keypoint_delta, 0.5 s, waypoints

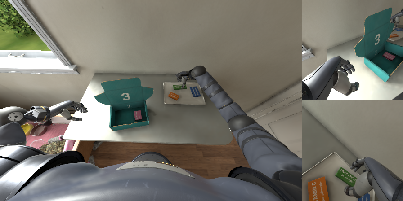R 224 559 525, -1 100 1, -13 -1 99, 56, tips 15 11 125, 24 82 126, 6 82 126, -10 40 66, -21 39 60. L -367 489 233, 40 92 -5, -12 0 -99, 34, tips 15 -22 124, 21 -71 126, 4 -71 125, -12 -72 122, -27 -74 109. Base. Head 5 56. Camera 1483, 0 83 55, 100 0 0

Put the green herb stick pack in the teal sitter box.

R506514519499500502506499502t500500500i500500500r500500499l500500500 L500500500501500504500500495t500500500i500500500r500500501l500500500 B500500500 E500500
